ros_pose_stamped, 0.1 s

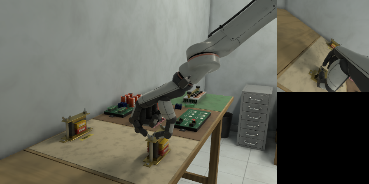R 578 246 84, 2 4 -100, 100 1 2, 12, tips 24 43 155, 25 90 156, 9 62 104, -14 57 92, -30 56 82. Camera 278 922 409, 44 -87 -23, -89 -46 1
pose: {position: {x: 0.5780, y: 0.2460, z: 0.0838}, orientation: {x: -0.705, y: -0.709, z: -0.021, w: 0.008}}
gripper: {position: 0.0116}
thumb: {thumb_x: 0.0239, thumb_y: 0.0431, thumb_z: 0.1550}
index: {index_x: 0.0249, index_y: 0.0901, index_z: 0.1565}
middle: {middle_x: 0.0086, middle_y: 0.0620, middle_z: 0.1038}
ring: {ring_x: -0.0141, ring_y: 0.0570, ring_z: 0.0919}
little: {little_x: -0.0305, little_y: 0.0559, little_z: 0.0816}

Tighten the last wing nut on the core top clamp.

pose: {position: {x: 0.5786, y: 0.2459, z: 0.0849}, orientation: {x: -0.705, y: -0.709, z: -0.021, w: 0.008}}
gripper: {position: 0.0113}
thumb: {thumb_x: 0.0240, thumb_y: 0.0424, thumb_z: 0.1550}
index: {index_x: 0.0249, index_y: 0.0900, index_z: 0.1563}
middle: {middle_x: 0.0087, middle_y: 0.0620, middle_z: 0.1058}
ring: {ring_x: -0.0141, ring_y: 0.0569, ring_z: 0.0935}
little: {little_x: -0.0303, little_y: 0.0559, little_z: 0.0840}
